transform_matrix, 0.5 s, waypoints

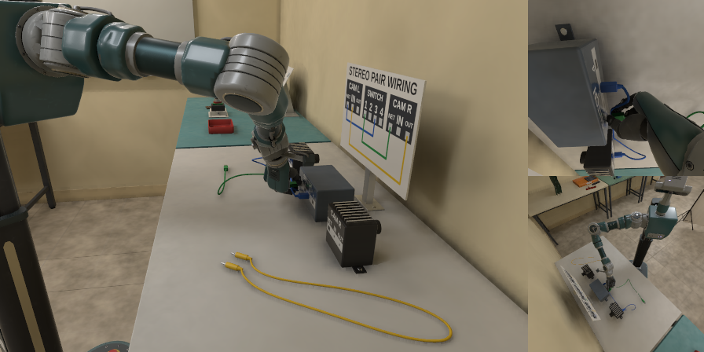R 552 -316 65, 95 15 -28, -30 13 -94, 0, tips 29 55 119, 22 76 128, 5 39 64, -10 38 59, -21 38 54. Base. Camera -256 -863 463, 72 59 -37, 64 -77 0
matrix: 0.104 -0.302 0.948 0.552 -0.981 0.128 0.148 -0.316 -0.166 -0.945 -0.283 0.065; gripper: 0.000; thumb: 0.029 0.055 0.119; index: 0.022 0.076 0.128; middle: 0.005 0.039 0.064; ring: -0.010 0.038 0.059; little: -0.021 0.038 0.054
base: 0.000 0.000 0.000

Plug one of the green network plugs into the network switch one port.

matrix: 0.069 -0.376 0.924 0.542 -0.993 0.066 0.101 -0.310 -0.099 -0.924 -0.369 0.062; thumb: 0.029 0.061 0.116; index: 0.022 0.061 0.126; middle: 0.006 0.042 0.065; ring: -0.010 0.037 0.059; little: -0.020 0.037 0.055
